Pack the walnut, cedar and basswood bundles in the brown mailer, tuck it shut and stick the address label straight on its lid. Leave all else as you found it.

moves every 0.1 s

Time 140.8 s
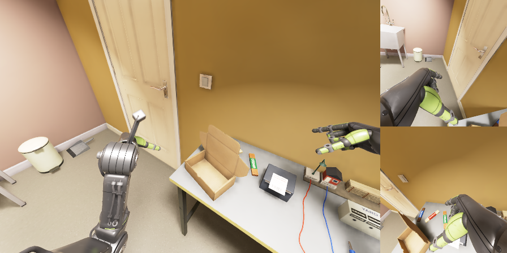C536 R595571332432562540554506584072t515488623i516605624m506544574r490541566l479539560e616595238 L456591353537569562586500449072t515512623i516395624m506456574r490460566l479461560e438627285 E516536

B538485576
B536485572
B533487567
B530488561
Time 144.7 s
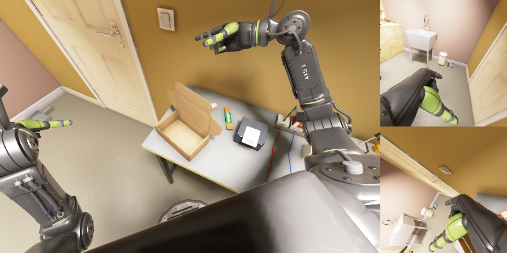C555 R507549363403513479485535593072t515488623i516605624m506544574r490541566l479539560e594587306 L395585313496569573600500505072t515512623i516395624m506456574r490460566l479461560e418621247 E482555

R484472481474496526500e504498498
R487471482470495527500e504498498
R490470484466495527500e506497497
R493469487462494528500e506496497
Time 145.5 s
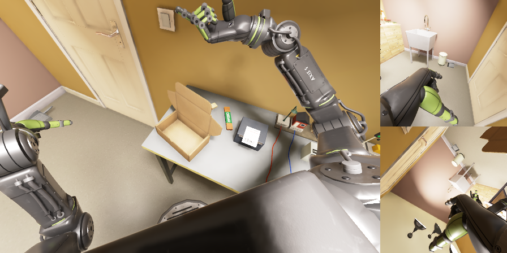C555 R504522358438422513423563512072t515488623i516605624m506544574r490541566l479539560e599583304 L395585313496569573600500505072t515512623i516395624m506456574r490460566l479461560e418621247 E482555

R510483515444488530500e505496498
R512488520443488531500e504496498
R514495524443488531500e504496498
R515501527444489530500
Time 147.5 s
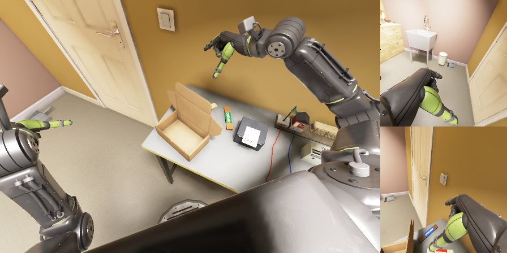C555 R518571368445583511480475595072t515488623i516605624m506544574r490541566l479539560e606572302 L395585313496569573600500505072t515512623i516395624m506456574r490460566l479461560e418621247 E482555

R499512480480501502500
R499508483484501502500
R500506486487501501500
R500504489491501500500
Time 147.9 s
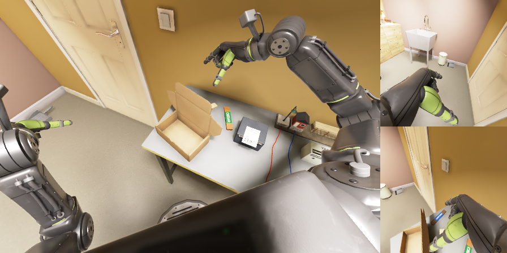C555 R518575361442581492483497598072t515488623i516605624m506544574r490541566l479539560e607572302 L395585313496569573600500505072t515512623i516395624m506456574r490460566l479461560e418621247 E482555

R500502493495500500500
R499500496498500500500
hold
hold
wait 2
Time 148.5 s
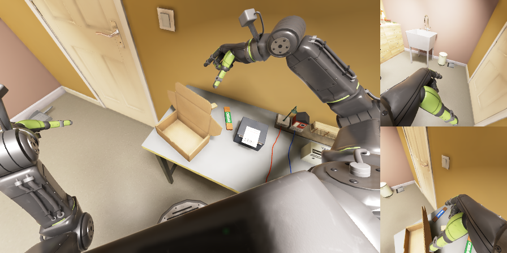C555 R517576360442581490483500599072t515488623i516605624m506544574r490541566l479539560e607572302 L395585313496569573600500505072t515512623i516395624m506456574r490460566l479461560e418621247 E482555

R500498498
R499497497
hold
hold
R500500499t500501500i500499500
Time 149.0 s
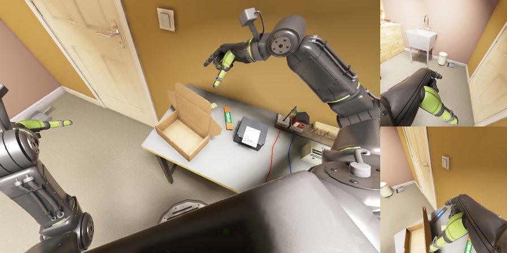C555 R517575359442581490483500599072t515488623i516605624m506544574r490541566l479539560e607572302 L395585313496569573600500505072t515512623i516395624m506456574r490460566l479461560e418621247 E482555

R500507502500499500500t500512501i499489501
R500516505500497500500
R499528509500495500500t500515501i500485501
R499537513500494500500t500513500i500486500
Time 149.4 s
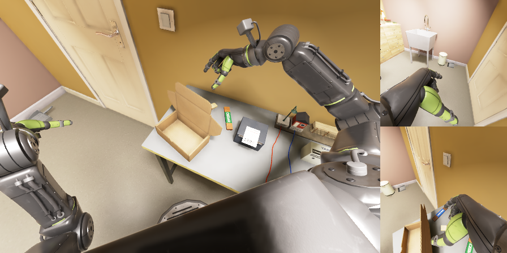C555 R518583362443581488479500598054t515500624i515593625m506544574r490541566l479539560e607574301 L395585313496569573600500505072t515512623i516395624m506456574r490460566l479461560e418621247 E482555

R499543514500494500500t500514500i500487500
R500544515500494500500t500508500i500493500
R500544515500493500500t500510500i500491500m500500499r500500499l500500499
R500544516500493500500t500503500i500496500m500499500r500499500
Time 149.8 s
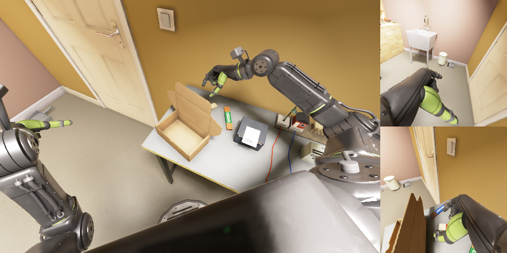C555 R518602369444581481469501595034t515513624i515580625m506544574r490541566l479539560e603582300 L395585313496569573600500505072t515512623i516395624m506456574r490460566l479461560e418621247 E482555

R499544516501493500500t500503500
R499543517501493500500t500506499i501492499r500500499
R500543518501492500500t501517497i502481497m500500497r500500497l500500498
R500543518501492499500t500499500i500501500m500501500r500501500l500500501
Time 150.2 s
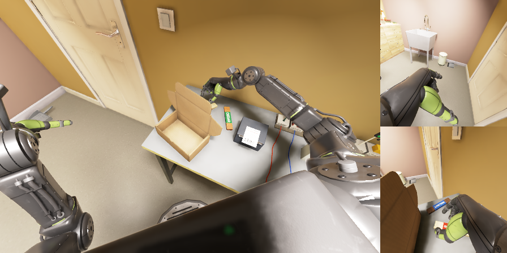C555 R518622377446580475458500591020t515521624i516570624m506543574r490540565l479539559e595590303 L395585313496569573600500505072t515512623i516395624m506456574r490460566l479461560e418621247 E482555

R499543517501493499500t500495501r500500501l500500501
R499540514500494500500
R500532508m500500501
R500521502501499499500
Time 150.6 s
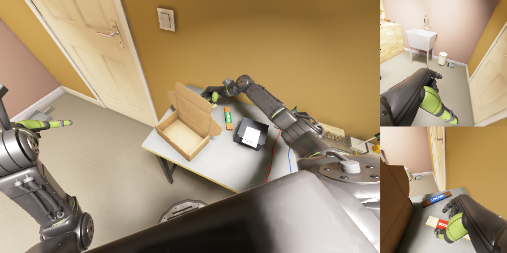C555 R518640382449580470450501587028t515517624i515577625m506544574r490540566l478539560e584597307 L395585313496569573600500505072t515512623i516395624m506456574r490460566l479461560e418621247 E482555

R500510500
hold
hold
hold
hold
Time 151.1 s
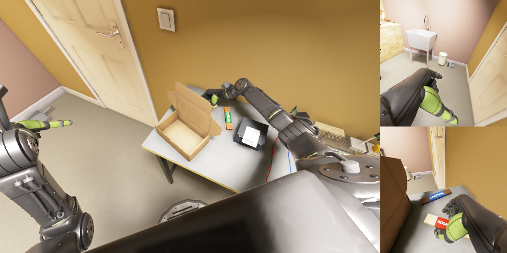C555 R518643383449581470450500587029t515516625i515577625m506544574r490540566l478539560e583598307 L395585313496569573600500505072t515512623i516395624m506456574r490460566l479461560e418621247 E482555

R501505500
R503512501
R502514500
R500513499
